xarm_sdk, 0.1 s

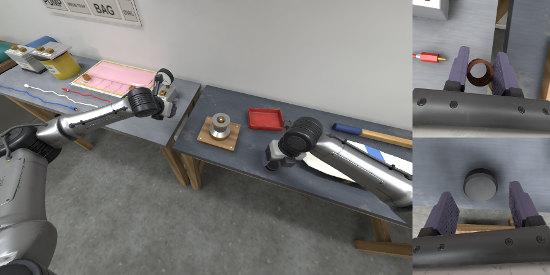R 513 -139 43, 0 0 -100, 29 -96 0, 70. L 573 326 81, 63 0 -78, 0 -100 0, 33. Base. Head 21 57. Camera 225 25 533, 50 19 -84, 36 -93 0
right.set_servo_cartesian([512.8, -139.3, 43.1, 179.9, 0.1, 16.7])
right.set_gripper_position(630)
left.set_servo_cartesian([573.4, 326.3, 81.0, 179.9, -39.1, -0.2])
left.set_gripper_position(297)
base.move(0.0, 0.0, 0.0)
head.move(20.8, 57.4)

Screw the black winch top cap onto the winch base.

right.set_servo_cartesian([512.8, -139.3, 34.1, 180.0, 0.1, 16.8])
left.set_servo_cartesian([573.4, 326.3, 81.1, 179.9, -39.1, -0.2])
left.set_gripper_position(0)
head.move(20.7, 57.3)
